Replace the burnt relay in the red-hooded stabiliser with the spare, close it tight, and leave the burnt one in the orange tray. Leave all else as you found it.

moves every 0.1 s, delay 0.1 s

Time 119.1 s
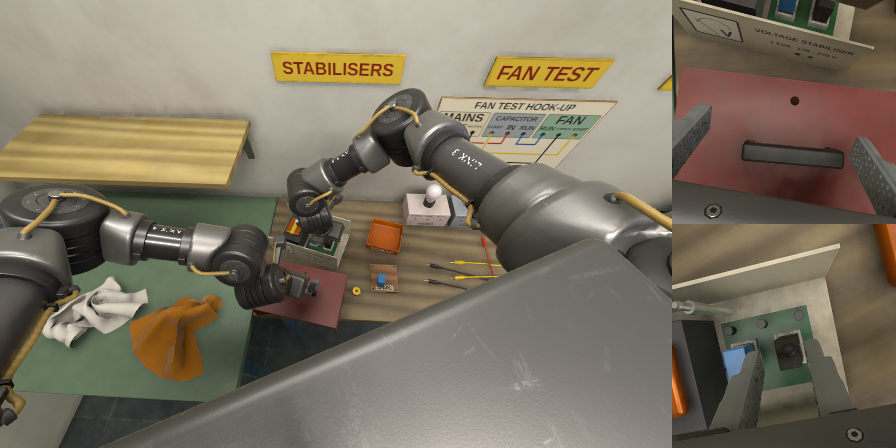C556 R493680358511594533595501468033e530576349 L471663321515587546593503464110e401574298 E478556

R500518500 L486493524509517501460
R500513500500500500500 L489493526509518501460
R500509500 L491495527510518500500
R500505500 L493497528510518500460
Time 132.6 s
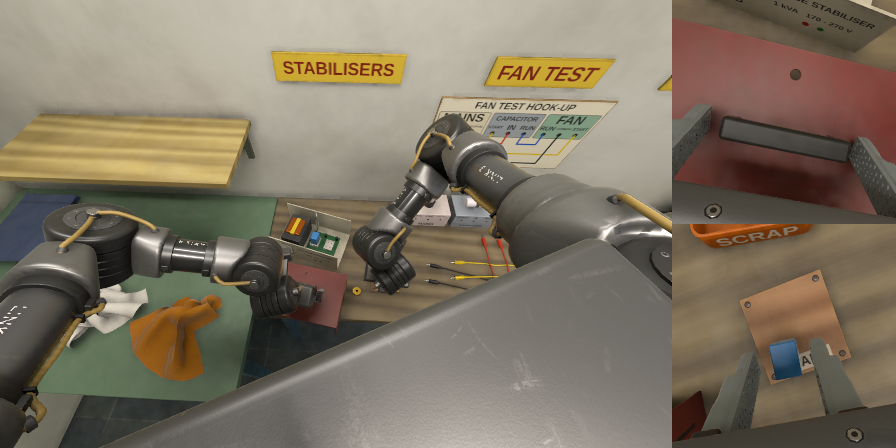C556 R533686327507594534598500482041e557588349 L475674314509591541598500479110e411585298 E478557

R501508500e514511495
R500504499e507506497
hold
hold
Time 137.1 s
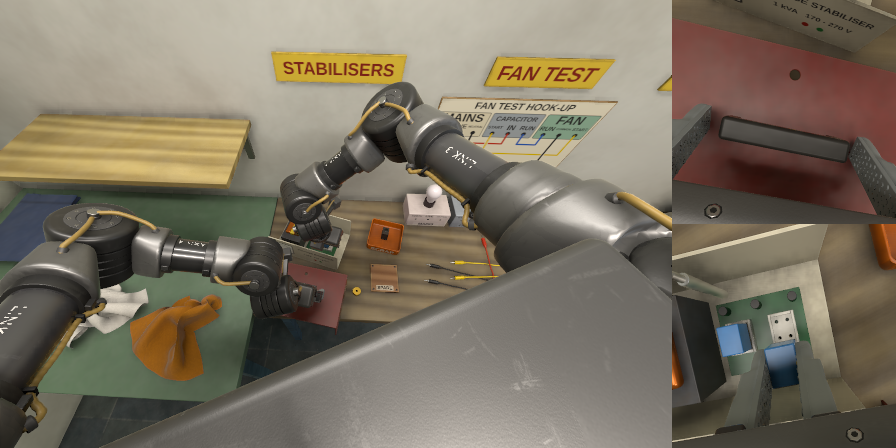C556 R492676353511594532595500469020e525570349 L475674314509591541598500479110e411585298 E478556

R501506505
R503512509e508512500
R504516511e511518499
R504517511e509518498
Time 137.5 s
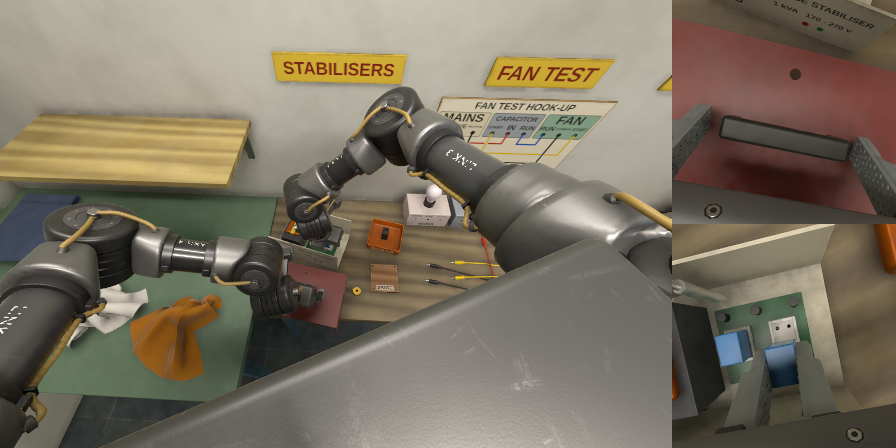C556 R493680356511594532595499469020e528574349 L475673314509591541598500479110e412585298 E478557

R503516509501501501500
R501514505
R500511502
R500507501
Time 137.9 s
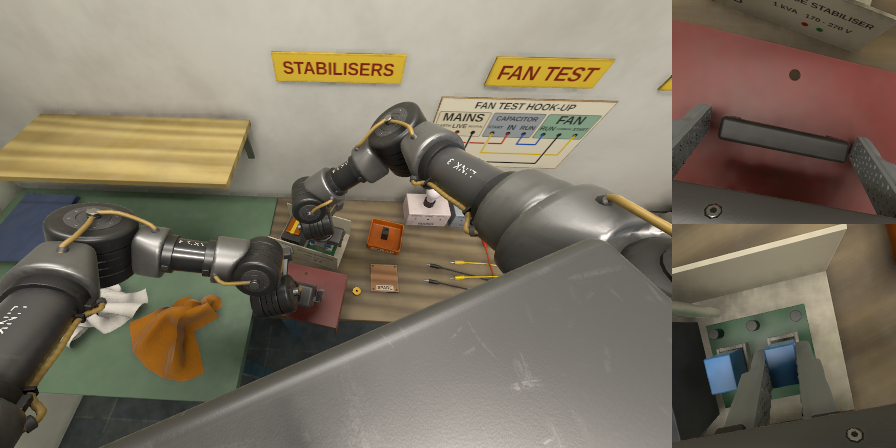C556 R493686359511594533595500468020e529579348 L475673314509591541598500479110e411585298 E478556

R500504499
R500503500
hold
R500503500499500500500
hold
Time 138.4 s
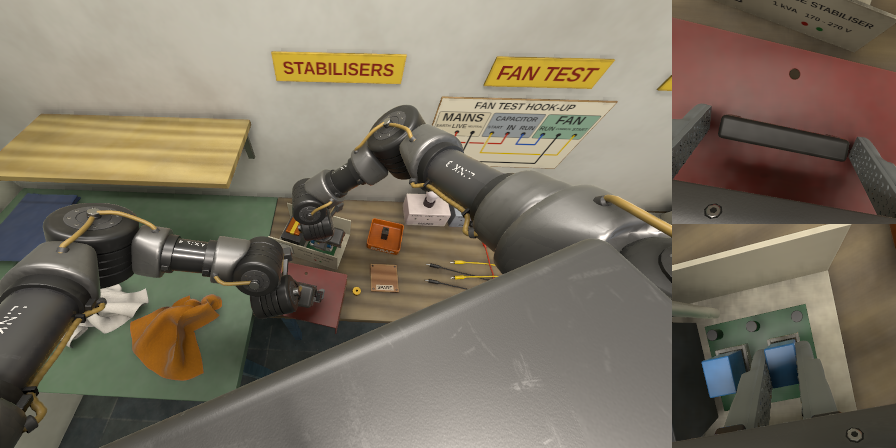C556 R493686359511594533595500468020e529579348 L475673314509591541598500479110e411585298 E478556

hold
R500505500
R500507500
R501511501
R501515501
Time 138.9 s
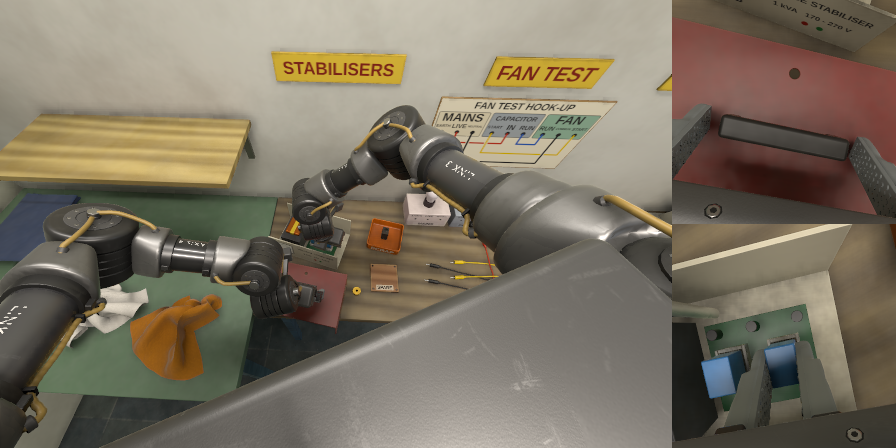C556 R493687359511594533595500468020e529580348 L475673314509591541598500479110e411585299 E478556

R501517502
R501517502
hold
hold
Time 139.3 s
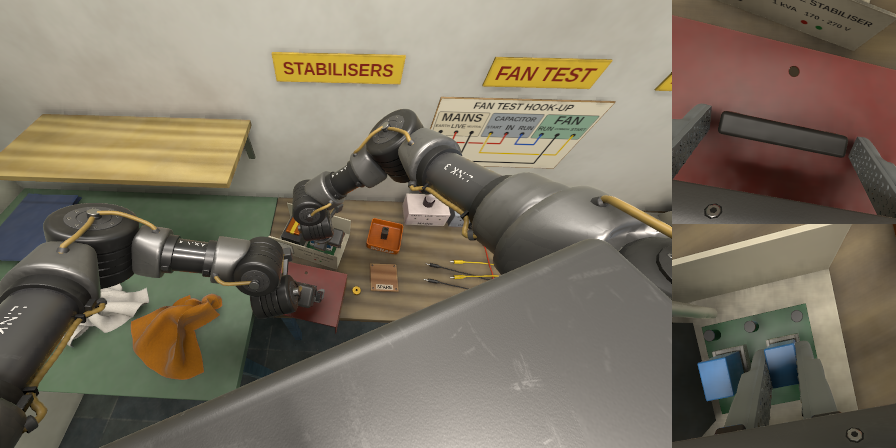C556 R493688360511594533595500468020e528581348 L475673315509591541598500479110e411585300 E478557

R501511501
R501507501
R500502500
R500499500
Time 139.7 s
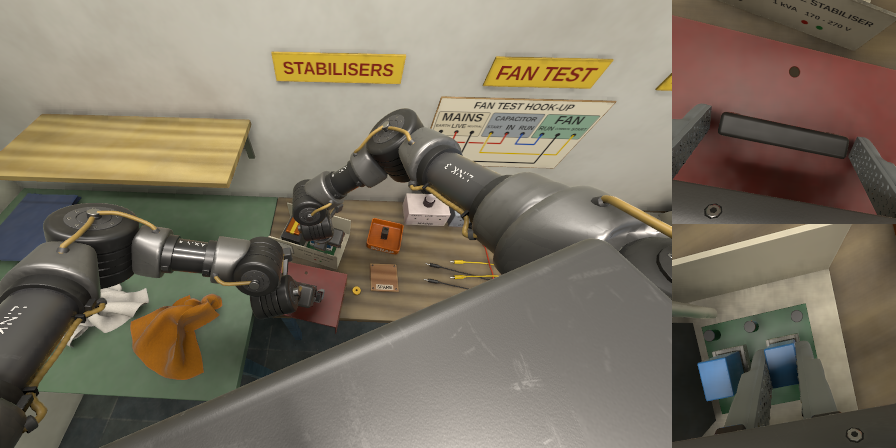C556 R493688359511594533595500468020e529580348 L475673314509591541598500479110e411585299 E478557

R500498500
hold
hold
R500498500500500500514 L500500499500500500460
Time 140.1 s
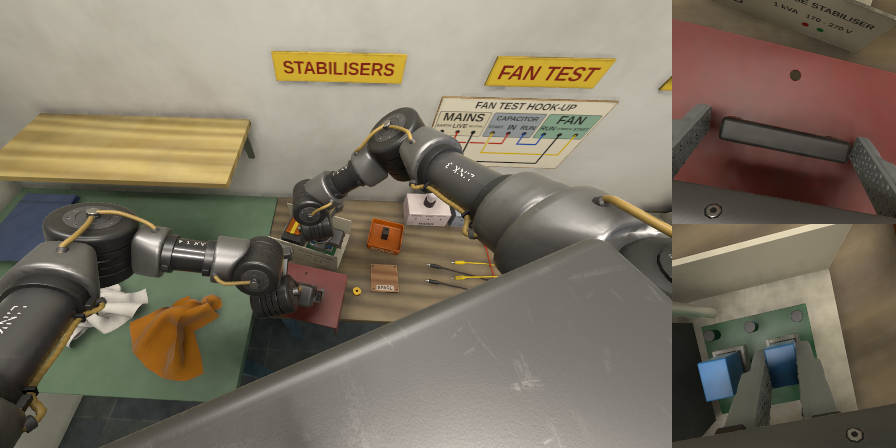C556 R493688359511594532595500468020e529580347 L475673314509591541598500479110e411585298 E478556

L500500500500500500460
L500501500500500500460
L500501500500500500460
R500500499 L500501500500500500490
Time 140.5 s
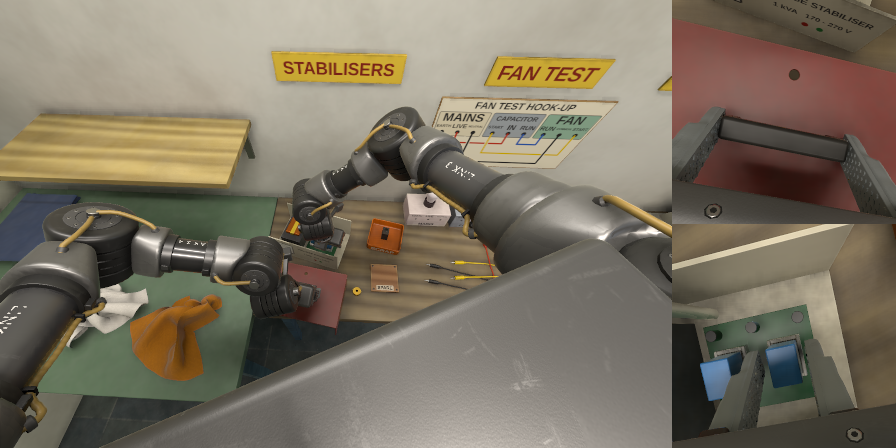C556 R493687359511594533595500468034e529580347 L475673314509591541598500478090e411585298 E478556

L500501500500500500490
L500501500500500500490
R500496500
R500490500500500500504
R500479500
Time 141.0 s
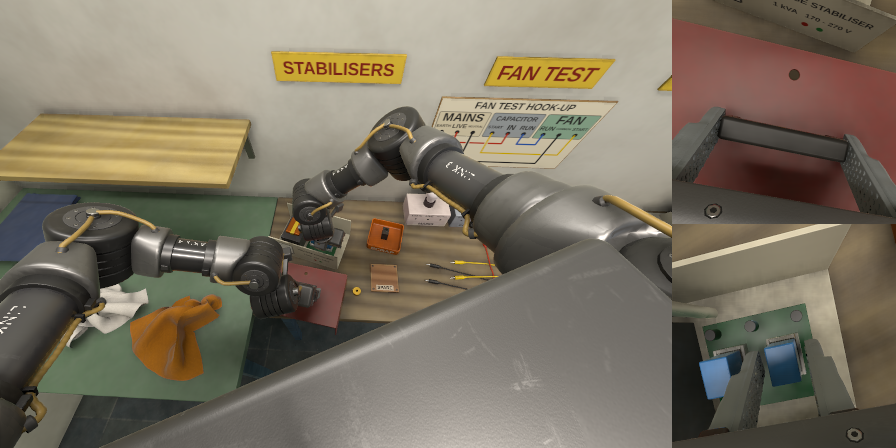C556 R493686359511594532595500468034e529579348 L475673314509591541598500478090e411585298 E478556

R500469499
R500459497e504469510
R503456493499499501500e506466510
R508462484498497504500
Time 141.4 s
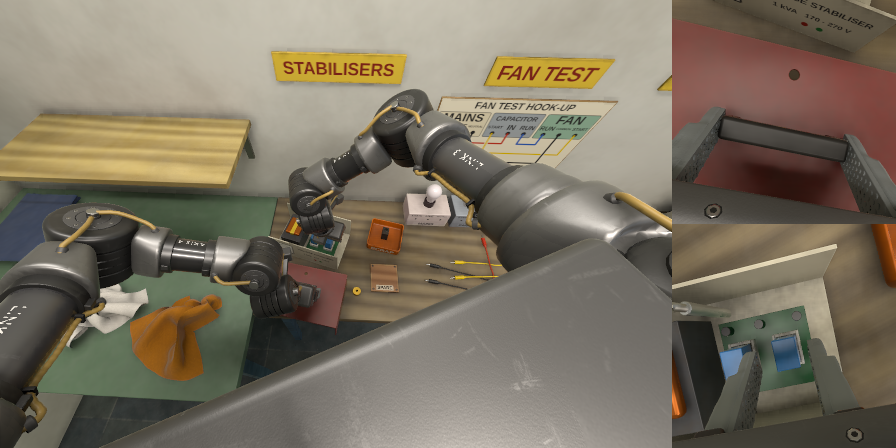C556 R493673358510594533595501468038e531568351 L475673314509591541598500478090e411585298 E478556

R516473475498495507500
R524486464497493510500
R529496457496491512500
R530506454495490513500
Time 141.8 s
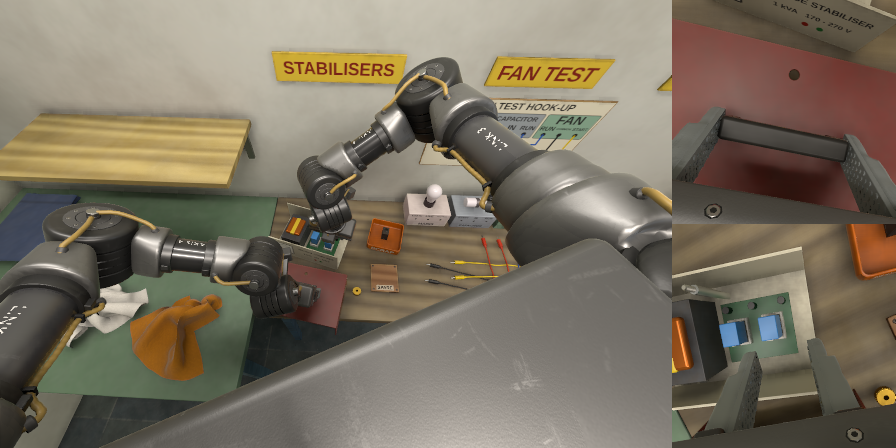C556 R500664347498595530596510475038e546564355 L475673314509591541598500478090e411585298 E478556

R529513456495490513500
R526523459495490514500e574534488
R523531462495491514500e584542477 L500499500
R521536466495491513500 L500494500
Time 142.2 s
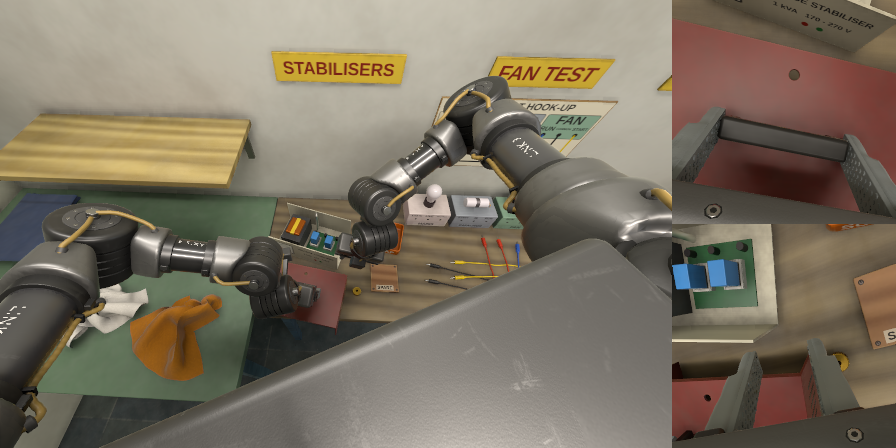C556 R511670330477595522596526487038e574576352 L475673314509591541598500478090e411585298 E478557

R519536470496491512500 L500486500
R515527479498493510500 L500472500
R510518487499495507500 L500461500e506469513
R504509494 L500452500e512454517
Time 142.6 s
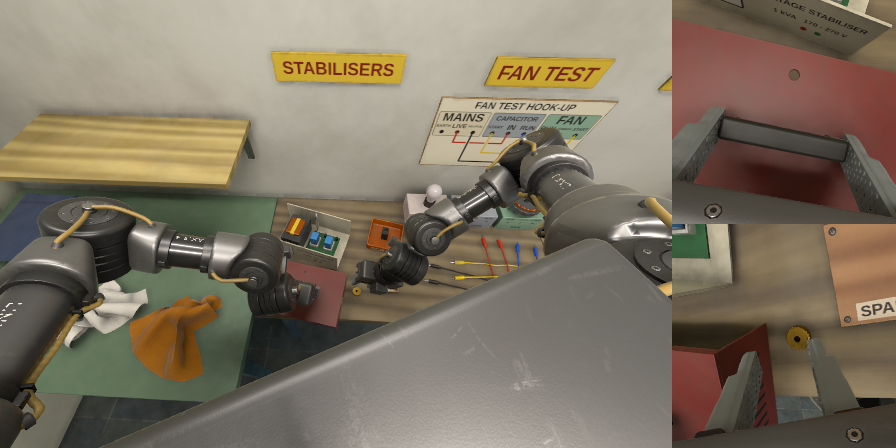C556 R518682319462592514592539495038e596589339 L475666314509591540598500479090e412578301 E478556

R501505498500499502500 L499451501e514443518
R499501500 L500453506e511443514
L501459513501501500500e506451507
L504470527501502500500e496468503
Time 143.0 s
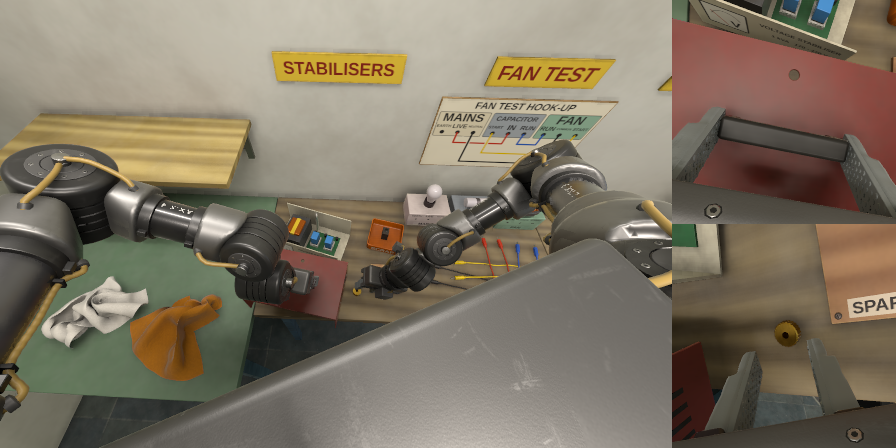C556 R519684318460591514591541496038e598590338 L475649315509591540598500479090e416558306 E478556

L504481540500503500500e490483499
L504490552500503500500e490492499
L504494557501503499500
L505496559501503499500
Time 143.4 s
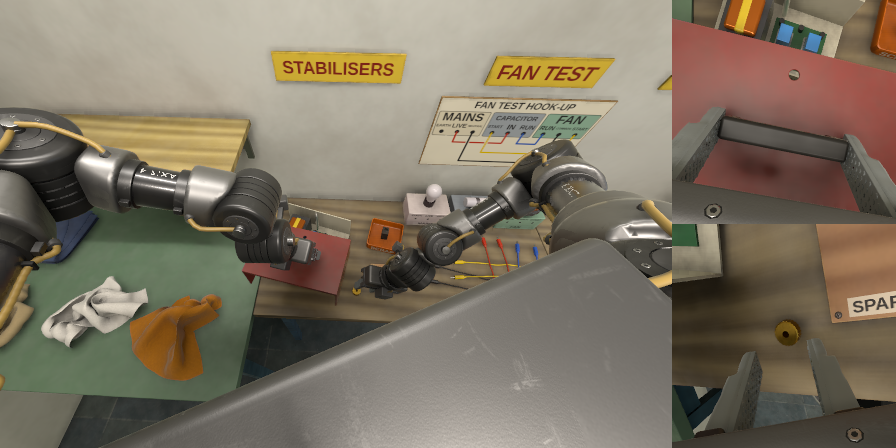C556 R519684318460591514591541496038e598590338 L477642332510591540597500474090e414553306 E478557

R501500499 L505497558501503500500
L506497556501503500500
L506500551501503500500
L504506539501503500500
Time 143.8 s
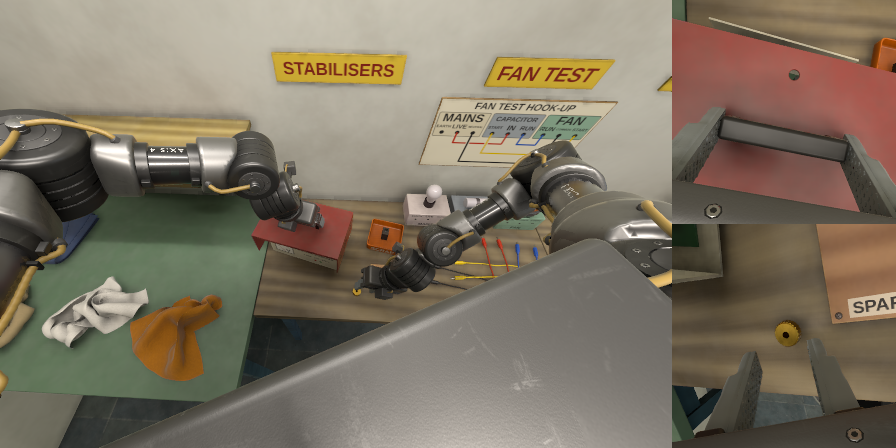C556 R519684318460591514591541496038e598590338 L478642354513591539595500470090e418555307 E478556

L502512525
L500514511
L500511503
L500506499
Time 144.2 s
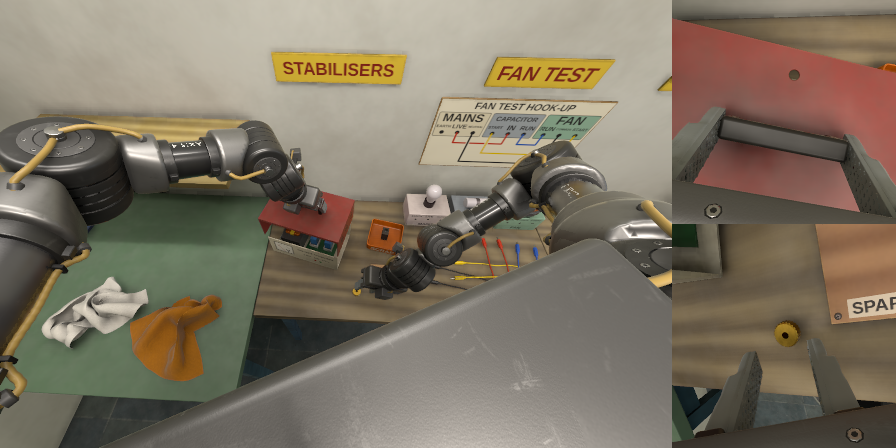C556 R519684318460591514591541496038e598590337 L479647363513591539595500468090e422558307 E478556

hold
hold
hold
R499502499499500498500 L500501499
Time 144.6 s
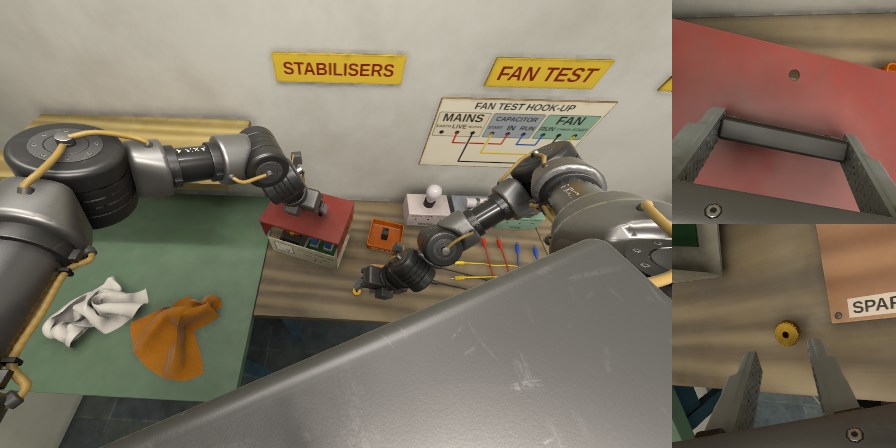C556 R519684318460591514591541496038e598590338 L479648363513591540595500468090e422559307 E478556

R497504499498500494500 L500504499
R495507500496500489500 L500511499
R493510501495500485500 L500518499
R493511503494500482500 L499524499
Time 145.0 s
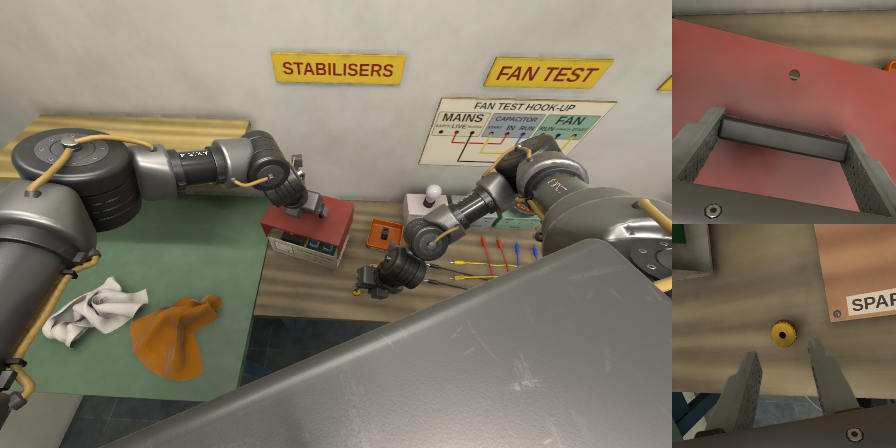C556 R517687318471595509595530495038e585589344 L479652363513591540595501468090e422562307 E478557

R494512503494500481500 L499527500500500499500
R495512503494500481500e435497513 L500526500
R496513502495500483500e444501506 L501525499
R497515501496500488500e462504501 L501521498
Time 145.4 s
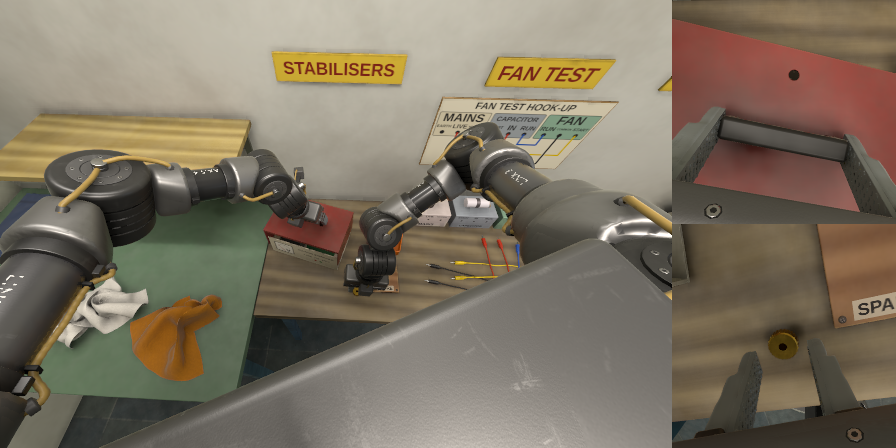C556 R515691319494600502600506494038e563588349 L480663363514591539595500468090e425569306 E478557

R498516500498500494500 L500517499500500500500
R500514499 L500513499
R501510499 L500511499
L501507500
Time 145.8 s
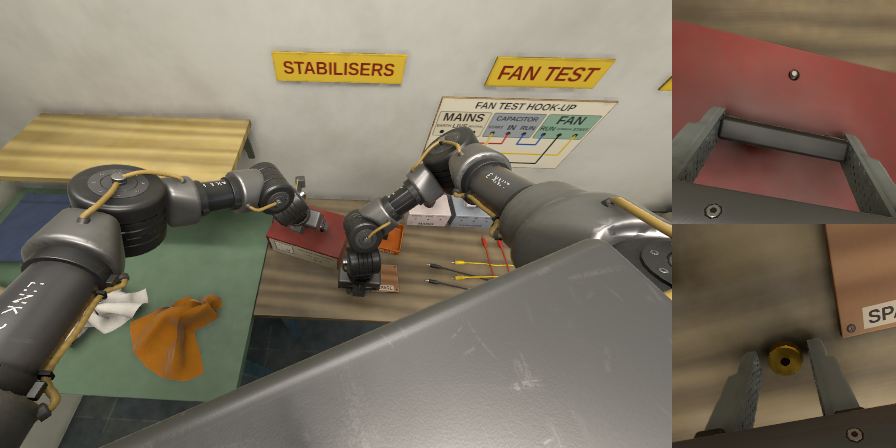C556 R514697319500600500600500493038e557591347 L479669363514591539595500468090e426574305 E478556

R500502499 L500505500
hold
hold
hold
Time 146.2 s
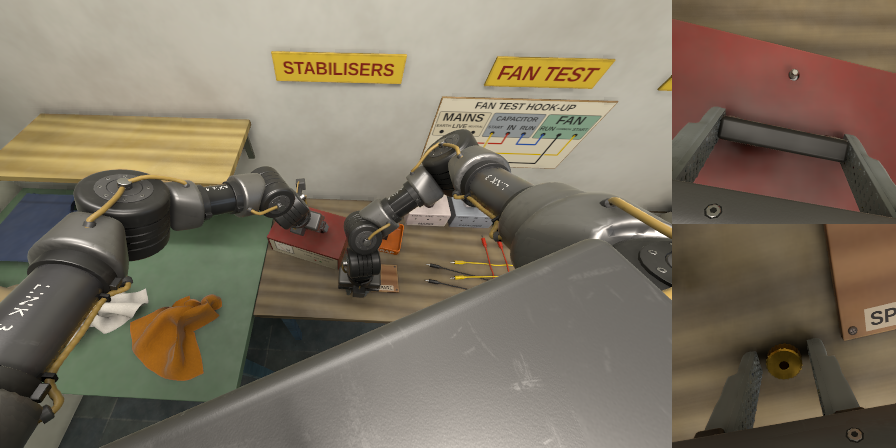C556 R515697319500600500600500494038e557591347 L479670364514591540595500468090e426575305 E478557

R500500500500500500463 L500502499499500500520
hold
hold
hold
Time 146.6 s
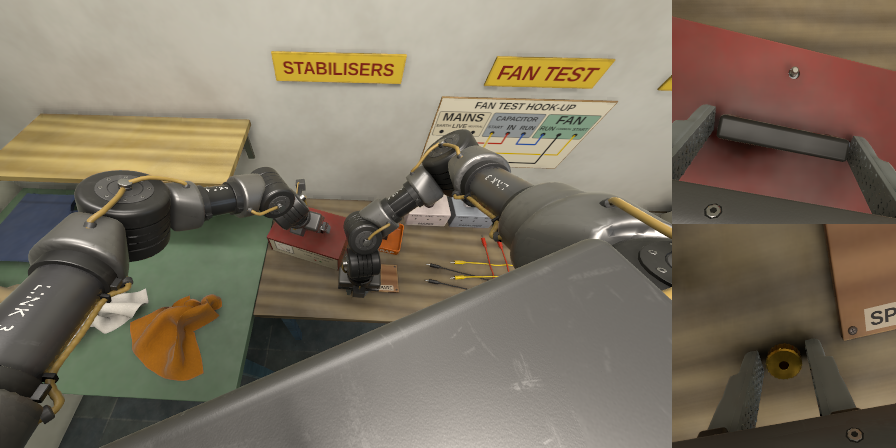C556 R515697319500600500600500493024e557591347 L479671363514591539595499468110e426575305 E478557

L500499500
hold
R500498500 L500498500
R499492501 L500495500
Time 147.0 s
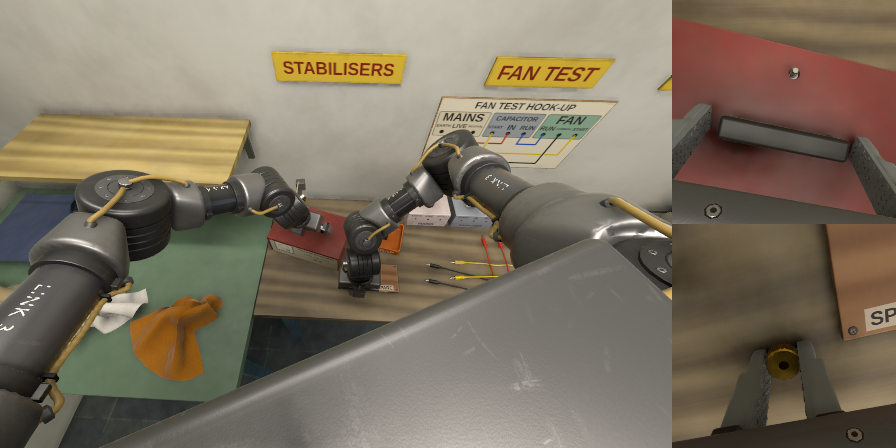C556 R514697319500600500600500494023e557591347 L479671363514591539595499468110e427575305 E478557

R499482502 L499489500
R496468506500499499500 L497480497
R494456510 L494474493e487478504
R490448515 L485473484
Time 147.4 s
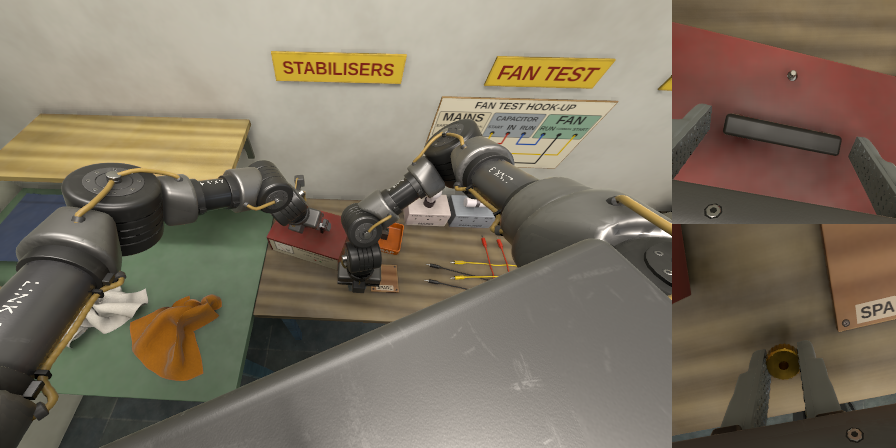C556 R513686321500600500600500494023e556584350 L478664362514591539595499468110e423570305 E478557

R488447519500499500500e494456514 L476478474
R486449524 L468484466500500500500
R484452527500499500500 L463489461
R481464533 L461492458
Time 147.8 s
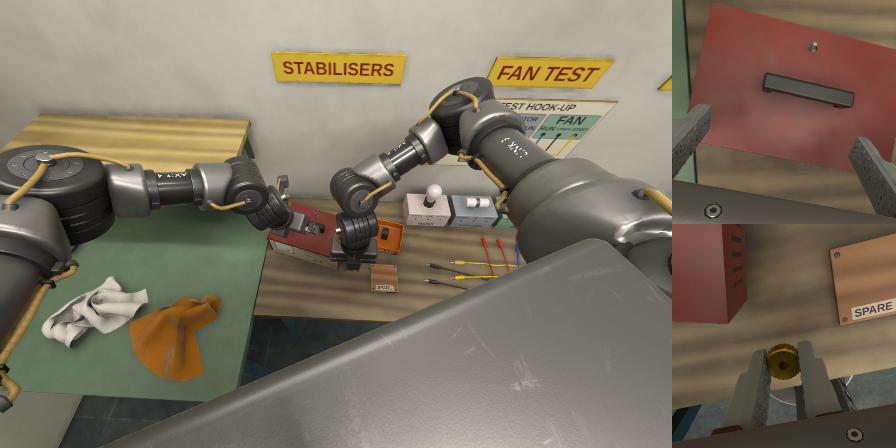C556 R508666330500600500600500496023e555567355 L467657350514591540595500468110e407563303 E478556

R477478540500499499500 L461494457500500500500
R473490547 L462495458
R470497550500499500500 L461495459
R469499553e475493498 L462495460e458491477
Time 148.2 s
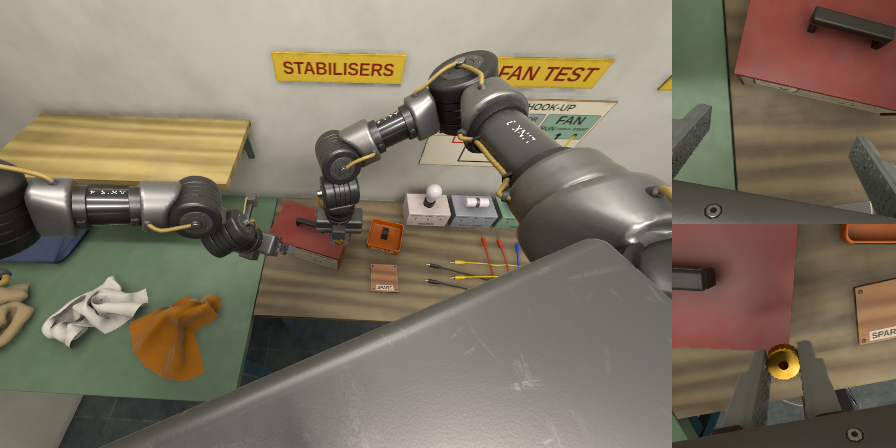C556 R498660348501600500600499497023e550561356 L452654334514591540595500468110e388561295 E478557

R470501552500499500500 L465496462500500500500
R471502550501498500500 L474497471
R473505546 L483498480
R480506536 L492499491
